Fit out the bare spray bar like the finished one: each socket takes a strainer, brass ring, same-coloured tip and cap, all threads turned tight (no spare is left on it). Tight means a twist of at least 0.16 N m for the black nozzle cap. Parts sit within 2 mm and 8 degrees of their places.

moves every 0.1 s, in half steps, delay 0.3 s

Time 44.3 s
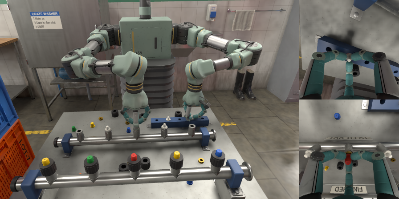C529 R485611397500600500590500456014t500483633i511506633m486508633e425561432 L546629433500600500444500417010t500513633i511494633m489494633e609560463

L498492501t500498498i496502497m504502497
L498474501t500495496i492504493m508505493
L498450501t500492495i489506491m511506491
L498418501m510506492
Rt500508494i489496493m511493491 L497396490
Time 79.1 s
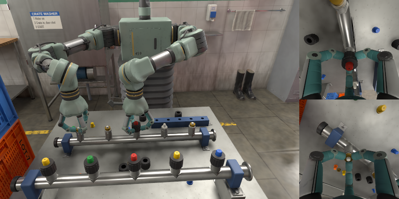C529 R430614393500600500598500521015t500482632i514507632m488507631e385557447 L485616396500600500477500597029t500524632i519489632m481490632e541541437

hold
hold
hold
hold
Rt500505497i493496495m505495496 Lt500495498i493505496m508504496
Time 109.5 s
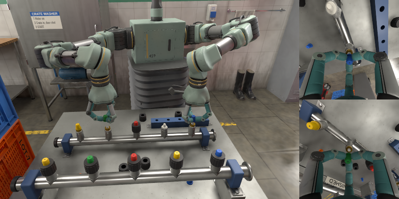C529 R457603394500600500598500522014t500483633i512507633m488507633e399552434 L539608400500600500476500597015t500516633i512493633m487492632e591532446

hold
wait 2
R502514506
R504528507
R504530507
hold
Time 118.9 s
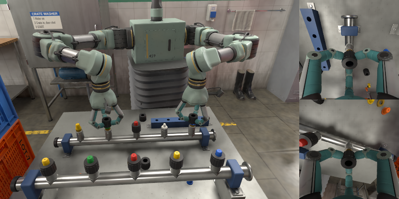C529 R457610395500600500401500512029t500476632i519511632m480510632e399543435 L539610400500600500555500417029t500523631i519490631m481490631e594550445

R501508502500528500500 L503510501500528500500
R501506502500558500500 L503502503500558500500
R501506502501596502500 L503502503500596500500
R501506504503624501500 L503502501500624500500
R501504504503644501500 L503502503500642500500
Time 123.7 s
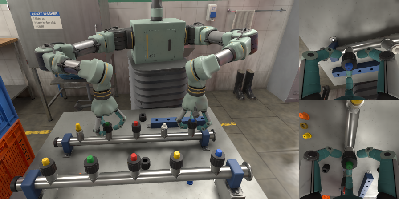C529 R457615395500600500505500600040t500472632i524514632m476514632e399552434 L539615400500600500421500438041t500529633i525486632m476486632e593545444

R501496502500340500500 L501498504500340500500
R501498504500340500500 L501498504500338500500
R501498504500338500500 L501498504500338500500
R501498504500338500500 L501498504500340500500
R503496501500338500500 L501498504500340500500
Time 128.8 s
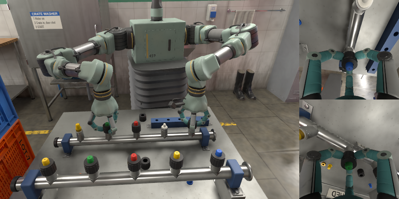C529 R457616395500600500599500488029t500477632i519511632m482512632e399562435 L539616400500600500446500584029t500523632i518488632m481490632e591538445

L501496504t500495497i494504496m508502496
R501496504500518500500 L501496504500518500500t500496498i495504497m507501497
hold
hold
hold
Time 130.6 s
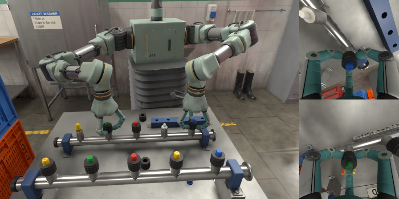C529 R457616395500600500573500431034t500474632i521512632m479513632e400565435 L539616400500600500506500600034t500526632i521487632m479488632e590536445

R501498502500404500500m498501500 L501498504500406500500m498499500
R501496502500376500500t500499501i501501500 L501498502500376500500i501500500
R501496502500356500500 L501496504498356501500
R501496504500346500500m499500500 L501498504498346501500
R501496504500342500500 L501498504498342501500
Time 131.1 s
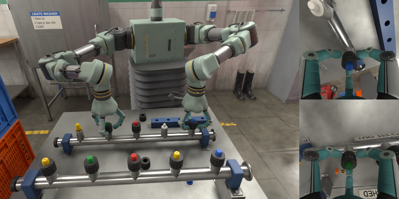C529 R457616395500600500594500467040t500472632i524513632m476515633e400562435 L539615400500600500465500594041t500529632i524486632m476486633e591538444

R501496504499340498500 L503498501500342500500
R501496502499340498500 L503498501500340500500
R501496502499340498500 L503496501500340500500e504528499
R501498502500342500500 L501498504500340500500
R501498502498342501500 L501498504500342500500
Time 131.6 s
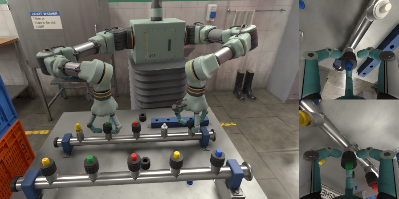C529 R457616395500600500576500565041t500471633i524514632m475515633e399557435 L539616400500600500402500518042t500529632i525486632m475486633e592541444

R503496501498340501500 L501498504500342500500
R503496503500340500500 L501498504500342500500
R501496504500340500500 L501496502498340501500
R501496504500340500500 L501498504499340498500
R501496502500340500500 L501498504500340500500
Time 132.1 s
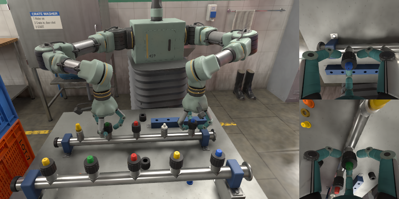C529 R457616395500600500480500598041t500471633i524514632m475515633e399552434 L539616400500600500436500423042t500529632i525486632m475486633e593546444

R501496502500340500500 L501498504500340500500
R501496502500340500500 L501498502500340500500e497536499
R501498502500342500500e509474495 L501498502500342500500
R501498502500340500500 L501498502500342500500
R501496502500340500500 L501498504500342500500
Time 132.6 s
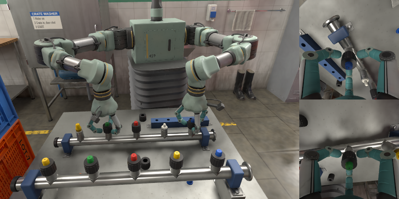C529 R457616395500600500405500530041t500471633i524514632m475515633e399547434 L539616400500600500537500407042t500529632i525486632m475486633e594551444

R501496504500340500500 L501496504500340500500
R503496503500340500500 L501498504500340500500
R503496503500340500500 L503496503500340500500
R501498502500344500500 L501498504500344500500e489542499
R501498502500360500500 L501498502500360500500
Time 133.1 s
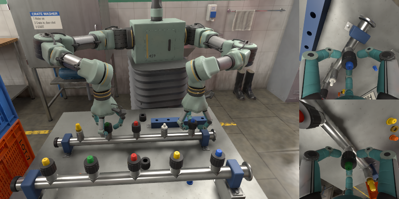C529 R457616395500600500421500439041t500471633i524514632m475515633e400542434 L539615400500600500597500476042t500529632i525486632m475486633e594557445

R501498502500384500500 L501498502500384500500
R501496502500422500500 L501498502500422500500
R501496502500456500500
R501496504 L501498504500482500500
hold
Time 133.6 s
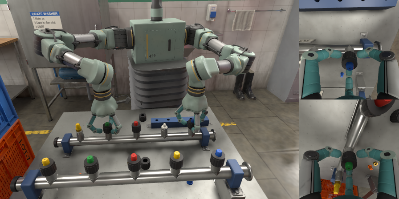C529 R457616394500600500503500400041t500471633i524514632m475515633e401539434 L539616400500600500576500565042t500529632i525486632m475486633e593564445

hold
hold
Rt500505500i497498500m503498500 Lt500495500i497502500m504502500
R501496502500504500500t500506500i496498500m504497500 L503496503500502500500t500494500i496503500
R501496502500512500500m504497500 L503496503500512500500m504503500
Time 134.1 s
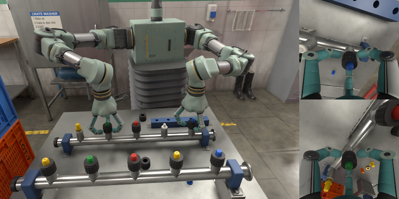C529 R457616395500600500516500401041t500471633i524514632m475515633e401539434 L539616400500600500567500574042t500529632i525486632m475486633e593564445

R501498502500524500500t500503500i496498500m504497500 L501496502500524500500t500497500i496502500m504503500
R503498501500546500500t500498500i496498500m504498500 L501498502500548500500t500502500i496502500m504503500
R501498502500570500500t500499499i499500499m501500499 L501498502500570500500t500502500i499500500m501500500
R501498504500602500500t500503498i496498497m504498497 L501498504500602500500t500498498i496503497m505502497
R501498504500628500500t500507496i492496495m508495494 L501498504500626500500t500494497i492505495m509504494
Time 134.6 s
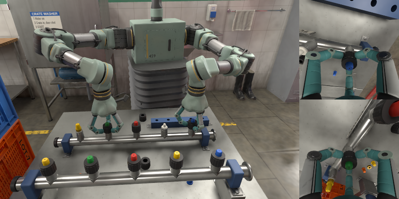C529 R457616395500600500505500400032t500476633i521512633m480512633e401539434 L539615400500600500575500566032t500524633i520488633m479489633e593563445

R501496504500644500500t500508496i489495494m510493494 L501498504500644500500t500493497i491506495m510505494
R501496504500652500500 L501498504500652500500t500495498i494505496m507503496
R501496504500656500500 L501496504500656500500
R501496504500656500500 L504496505498656501500
R501496504500658500500 L503496503501656502500i494505496m507503496
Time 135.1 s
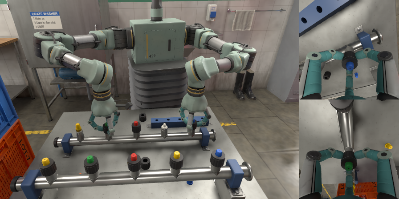C529 R457616395500600500432500427029t500477632i520511632m481511632e400543434 L539616400500600501600500492030t500524632i519488632m480490632e594557445

R501496504501656502500e501516497 L503496503501656502500t500494497i493506495m508504495e497476499
R501496504501658502500 L503496503500656500500t500493497i492507495m510504495
R501496504501656502500 L503496503498656501500i491507494
R501496504500658500500 L503496503500656500500
R501496504498656501500 L503496503500656500500m510505494
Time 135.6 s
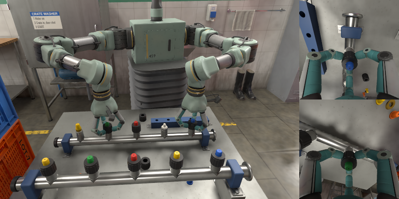C529 R457616395500600501403500522029t500477632i520511632m481511632e399546434 L539616400500600500543500410030t500524632i519488632m480490632e594551445

R501496504498658501500 L503496501500658500500
R501496504500658500500 L503496501500658500500
R503496503500658500500 L503498501500658500500
R503496503500656500500 L501496502500656500500
R503496503501656502500 L501496502500656500500
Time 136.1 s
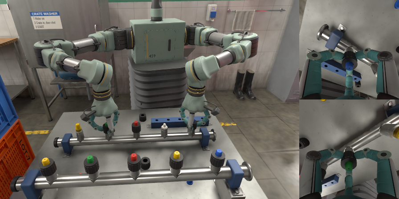C529 R457616395500600500471500596029t500477632i519511632m481511632e399551435 L539616400500600500444500417030t500524632i519488632m481490632e593545445

R503496503500656500500 L501496502500656500500
R503496503500658500500 L501496502500656500500
R503496503500658500500 L501496502500656500500
R503496501500658500500 L501498502500658500500
R503496501500656500500 L501496502500658500500e491494497
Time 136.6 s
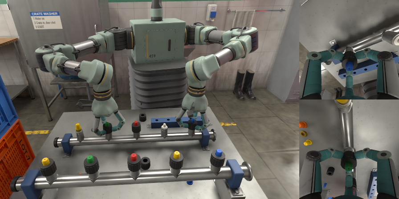C529 R457616395500600500568500573029t500476632i519511632m481511632e399556435 L540616400500600500400500507030t500524632i519488632m480490632e592541445

R501496502500656500500 L501496502500658500500
R501496502500654500500 L499496504500654500500
R501496502500638500500i491495495m509493494 L499498504500638500500
R501496502500616500500 L499496504500616500500t500493496i492508494
R501496502500578500500 L501496504500578500500
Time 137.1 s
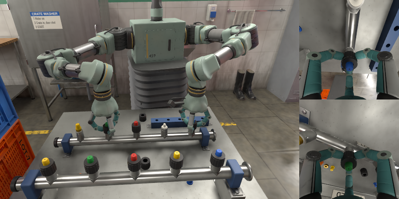C529 R457616395500600500598500478029t500477632i519511632m481511632e399562435 L539616400500600500456500590030t500524632i519488632m481490632e592538445

L501496504
R501496504
hold
hold
Lt500496498i495506497m506502497
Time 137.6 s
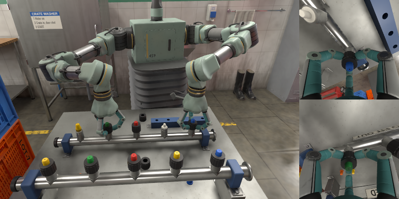C529 R457616394500600500573500432029t500477632i519511632m480511632e400565435 L539616400500600500507500600030t500524632i519488632m481490632e591537445

hold
hold
hold
hold
R501494504
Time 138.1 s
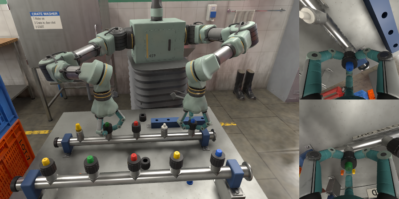C529 R457616395500600500573500432029t500477632i519511632m480510632e400565435 L539616400500600500507500600030t500524632i519488632m480489632e591537445

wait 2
Rt500503498i496497497m505496497 Lt500498498i497503498m503502498
Rt500500499i499500500m501500500 Lt500499500i499500500m501500500
Rt500498500i501501500m499501500 Lt500501500i501499500m499499500
Rt500497500i502501500m498501500 Lt500503500i502499500m498499500
R501496504500498500500t500496500i503502500m497501500 L501498504500498500500t500504500i504499500m497498500
R501498504500492500500t500497500i503501500 L501498502500492500500t500504500
R501498504500470500500m498501499 L501498502500470500500t500502500i503499500m497498500
R501498502500442500500i502501500 L501498502500442500500
R501496502500406500500m499501500 L501498504500406500500
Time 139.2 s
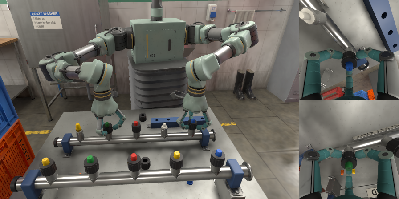C529 R457616395500600500574500433037t500472632i522513632m477512633e400565435 L539616400500600500506500600038t500528632i523486633m477487633e591537445

R501496502500376500500i501501500 L501498504500376500500i501500500
R501496502498356501500m499501501 L503498503500356500500
R501496504498346501500 L503498503500346500500
R501498504500342500500 L503498503500342500500t500500501
R501496504500340500500 L501496504500340500500
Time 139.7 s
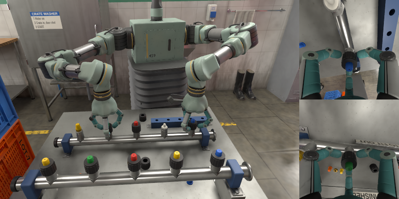C529 R457616395500600500599500487040t500471632i524514632m476513632e399561435 L539616400500600500448500586042t500529632i525486633m475486633e591538444

R501496502500340500500t500500501 L501496502500340500500e501526497
R501496502500340500500e505468494 L501496502500340500500
R501498502500342500500 L501498502500340500500
R501496502500342500500 L501498504500340500500
R503496501500342500500 L501498504499342498500
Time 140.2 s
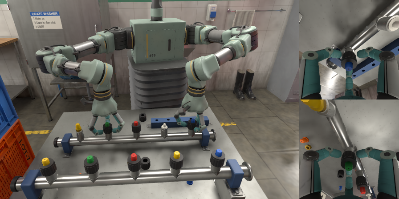C529 R457616395500600500560500580041t500471633i524514632m475514633e399556435 L539616400500600500400500497042t500529633i525486633m475486633e592542444

R503496503500340500500 L501498504499342498500
R501498504500340500500 L501498502500342500500
R501498504500340500500 L501498502500340500500e499536498
R501496502499340498500 L501498504500340500500
R501496502499340498500 L501498504500340500500
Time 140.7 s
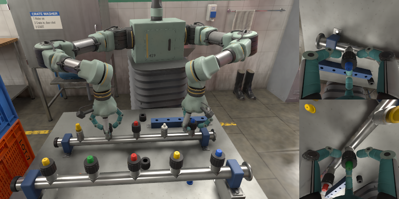C529 R457616395500600500460500591041t500471633i524514632m475514633e399550434 L539616400500600500454500411042t500529633i525486633m475486633e593546444

R501496502500340500500 L501498504500340500500
R501496502500340500500 L501498502500340500500
R501496504500340500500 L503498501500340500500
R503496501500340500500 L503496501499340498500
R501498504500340500500 L503498503499340498500
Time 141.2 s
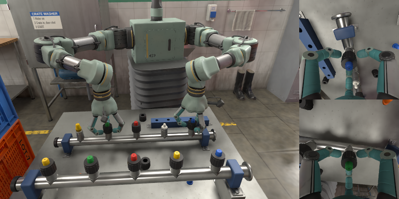C529 R457616395500600500400500509041t500471633i524514632m475514633e399546434 L539616400500600500555500417042t500529633i525486633m475486633e594552445

R503496501500340500500 L501496504500342500500
R501498502500342500500 L501498504500342500500
R501496502500344500500 L501498504500344500500
R501498502500360500500 L501498502500360500500
R501496504500382500500 L501498502500382500500e490538501
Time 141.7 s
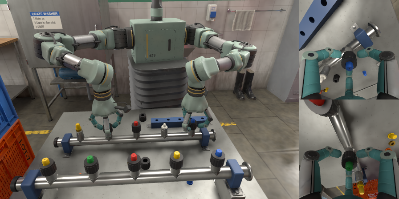C529 R457616395500600500453500412041t500471633i524514632m475514633e400542434 L539616400500600500598500518042t500529633i525486633m475486633e594558445

R501496504500422500500 L501498502500422500500
R501496504500456500500 L501498504500456500500
hold
hold
L501496502
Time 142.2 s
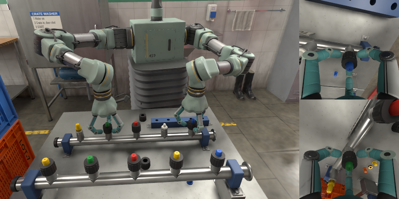C529 R457616395500600500515500401041t500471633i524514632m475514633e401539434 L539616400500600501568500573042t500529633i525486633m475486633e593564445

hold
Rt500505500i497498501m504498500 Lt500495500i496502500m504502500
Ri496498501m505498500 Lt500494500
R503498501500504500500t500505500i496498500 L501498504498504501500i496502500m505502500
R503498501500512500500t500504500i495497500m505498500 L501498504498512501500t500496500i496503500m505503500
R503498501500524500500i499500500m501500500 L501498504500524500500t500502500i496503500m504503500
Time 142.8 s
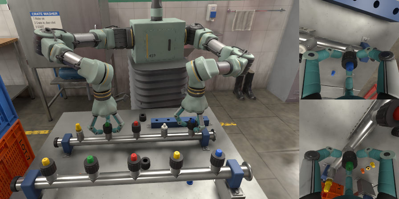C529 R457616395500600500516500401034t500476633i522512633m478512633e401539434 L539616400500600501567500574034t500525633i522487633m478487633e593564445

R501496502500546500500t500500498i496498497m504498497 L501498502500546500500i496503500m500500499
R501498502500570500500t500503496i492496494m508495494 L501498502500570500500t500499498i498501498m504502497
R501498502500602500500t500506495i488494492m511492492e503508497 L501498504500600500500t500494497i494504495m508504495
R501496504500628500500i489495494m510493494 L504498505500624500500t500493497i493504495m509504495
R499494504498646501500i490496495m509494495 L504496505500642500500m508504496
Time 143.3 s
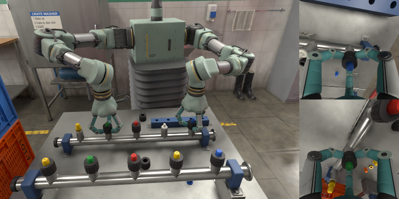C529 R457616395500600501490501401030t500477632i520511632m481512631e401540434 L539616400500600500584500554031t500525633i519489633m480489632e593563445

R499494504498654501500 L503496503500650500500
R500496506500656500500 L501496504500654500500i494505496
R502496506500658500500m508493495 L501496504500654500500
R502496506500658500500 L503496503498654501500i493506495m509505495
R501496504500658500500 L503496503501654502500t500494497i491506495m510505495
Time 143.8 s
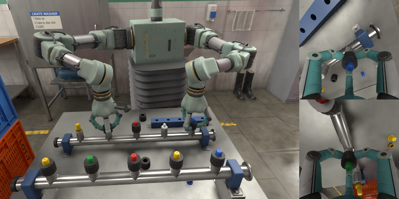C529 R457616395500600500418500443029t500477631i520510632m481511631e400543434 L539616400500600501596500473029t500524632i518488632m480489632e594556445

R502496506500658500500 L503496503501654502500t500493496i490506494m511506494
R502496506500658500500 L503496503500654500500
R502496506501658502500 L503496503500656500500
R502496506501658502500 L503496503500656500500
R502496506501658502500 L503496503500656500500
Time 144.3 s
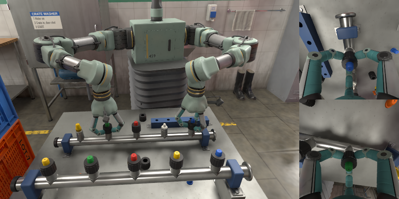C529 R457616395501600500415501552029t500477632i520510632m481511631e399547435 L539616400500600500517500401029t500524632i518489632m481489632e594550445

R502496506500658500500 L501496502500654500500
R501496504500658500500 L501496502501654502500
R501496504500658500500 L501496502501654502500
R503496503500658500500 L501496502501656502500
R503496503500658500500 L501496502500656500500
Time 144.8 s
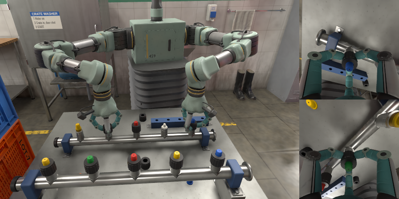C529 R457616395500600500492500600029t500476632i520510632m481510632e398552435 L539616400500600500431500428029t500524632i518489632m481489632e593544444

R503496503500658500500 L501496502498656501500e491490497
R501496504501658502500 L501496502500654500500
R501496504501658502500 L501496504500654500500
R501496504500656500500e509520495 L501496504500654500500
R501496504500640500500i490498496m507492495 L501496504500656500500i493507495m511503494
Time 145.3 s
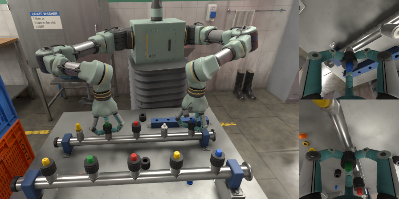C529 R457617395500600500588500547029t500476632i519509632m481511632e399558435 L539616400500600500405500532029t500524632i518488632m480490632e592541445

R501496504500618500500i489500496m506489495 L501496504500654500500i493510494m514502493
R501496504500580500500 L499498504500638500500i494513494m513500493
Ri490502496m505485493 L499498503500616500500
Rm504483492 L499498503500578500500i495515494m513499494
hold
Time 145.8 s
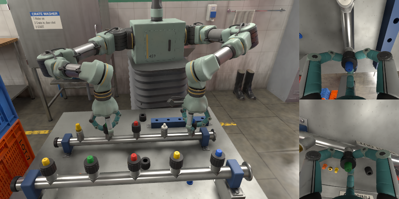C529 R458616395500600500596500473029t500476632i518508631m483516632e399561435 L540616400500600500467500594030t500524632i516484632m480493632e591538445

Lt500492496i497516494m511500496
hold
Rm507489494 Li498517494m510499496
hold
R499496503500504500500
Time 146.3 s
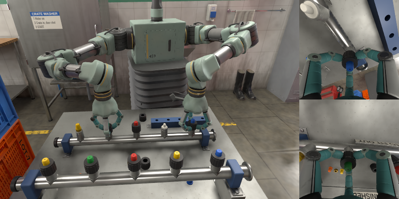C529 R457616395500600500594500465029t500476632i518509631m480510632e399562435 L540616399500600500499500600029t500524632i515483632m482491631e591537445

R499496503500522500500
R499498503500540500500
R499498503500556500500
R499498504500560500500
R499498504501546502500
hold
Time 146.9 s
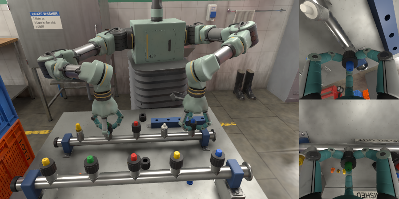C529 R457616395500600500585500448029t500476632i520508632m480511632e399562435 L540616399500600500499500600029t500524632i515484632m482490631e591537445

Ri490502496 Li497518493m510499496
R499498503500506500500
hold
hold
Rt500506497i494499497m507493495 Lt500493496i496511495m507501497
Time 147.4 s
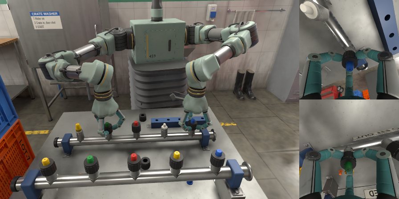C529 R457616395500600500576500435029t500476632i518510632m481513632e400563435 L540616399500600500499500600029t500525632i515484632m483490631e591537445

R499498504t500502499i498499499m502496499 Lt500498499i499504499m503500499
Rt500499500i501500500m499500500 Lt500501500i501500500m499500500
Rt500497500i502501500m497500500 Lt500502500i502499500m499499500
R499498504500498500500t500496500i503501500m496501500 Lt500504500i504499500m498498500
R499498503500492500500t500496500i503502500 L499496504t500505500i504498500m497498500
R501498502500470500500t500498500m497501500 L501478504t500503500i507500500m495497500
R503496501500442500500m499500500 L501458504t500501500i506502500m495497500
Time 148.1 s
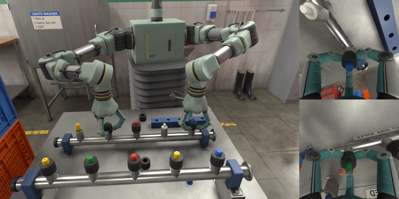C529 R457616395500600500576500434033t500474632i520512632m479515632e400564435 L539616400500600500500500600033t500526632i516482632m480489632e590537445

R503496503500404500500i502501500m499500500 L503436503i505503500
R503494503498372501500i502501500m499499500 L503426503i503503500
R501496504498352501500t500500501 L501430504m500500501
R501496504500342500500 L501444502
R501498504500340500500i501500501 L501464502
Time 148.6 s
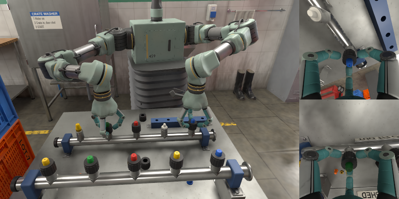C529 R457617395500600500593500463039t500471632i523514632m477515632e399561435 L539610400500600500500500600043t500530632i524484632m475485632e591532446

R501498504500342500500m499500500
R501496502500358500500
R501496504500380500500
R501496504500420500500
hold
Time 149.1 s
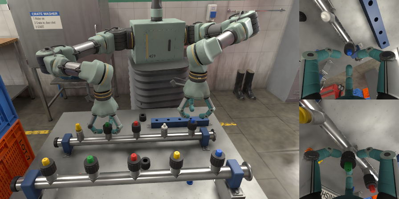C529 R457616395500600500579500561041t500471633i525514633m476514632e399556435 L539602400500600500500500600043t500530632i525485632m475485633e590528447

R501496502
R501496502500494500500
hold
hold
hold
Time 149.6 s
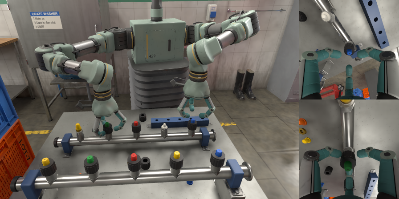C529 R457616395500600500546500589041t500471633i525514633m475515632e399554435 L539602400500600500500500600043t500530632i525485632m475485633e590528447

hold
hold
L503498503
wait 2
Rt500506500i495497500m504498500
R501498504500502500500
R501498502500512500500
R501498504500524500500t500498499i495497499m504498500
R503498503500542500500i495497499m504497500
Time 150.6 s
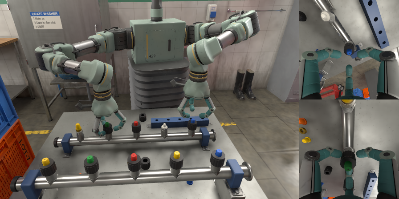C529 R457616395500600500545500589035t500475633i522513633m477513632e399554435 L539602400500600500500500600043t500530632i525485632m475485633e590528447

R503496503500558500500t500499499i499500499m499500500
R503496501500580500500t500504499i496499498m503498498
R500498500500600500500t500507497i492496495m507495495
R503498501500614500500t500506498
R501498502500618500500
